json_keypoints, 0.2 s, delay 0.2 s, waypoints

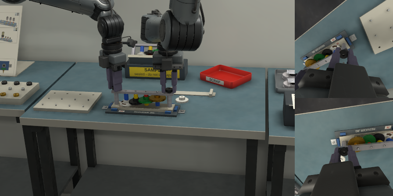R 354 -107 86, 0 0 -100, -7 100 0, 24. L 354 78 84, 0 0 -100, 67 74 0, 24. Base. Camera -1122 -388 693, 89 22 -39, 22 -98 -4
{"right": {"points": [353.9, -107.3, 205.6, 355.1, -129.4, 85.6, 352.1, -85.3, 85.6]}, "left": {"points": [354.3, 78.2, 204.3, 368.6, 94.6, 84.2, 338.9, 61.7, 84.4]}, "base": [0.0, 0.0, 0.000]}

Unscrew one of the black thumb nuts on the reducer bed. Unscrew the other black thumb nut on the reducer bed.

{"right": {"points": [354.5, -107.2, 205.0, 366.2, -119.0, 85.0, 342.0, -95.8, 85.0]}, "left": {"points": [354.1, 78.2, 205.3, 354.0, 94.8, 85.2, 354.2, 61.2, 85.3]}, "base": [-0.1, 0.1, 0.000]}
